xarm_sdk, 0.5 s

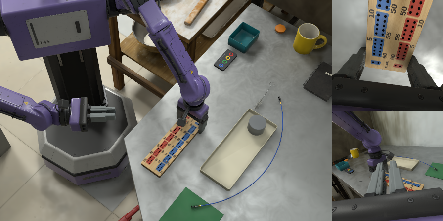R 493 111 203, 20 98 0, 98 -20 1, 12. L 474 377 13, 0 0 -100, -78 -63 0, 80. Camera 1282 78 1485, -51 13 -85, 24 97 1
right.set_servo_cartesian([493.0, 110.6, 203.4, 107.4, -89.7, 151.2])
right.set_gripper_position(112)
left.set_servo_cartesian([473.7, 377.5, 13.5, 179.7, -0.1, -51.3])
left.set_gripper_position(720)

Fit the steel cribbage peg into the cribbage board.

right.set_servo_cartesian([492.8, 110.5, 203.4, 99.7, -89.7, 158.8])
right.set_gripper_position(549)
left.set_servo_cartesian([473.5, 377.5, 13.3, 179.8, -0.1, -51.3])
left.set_gripper_position(850)
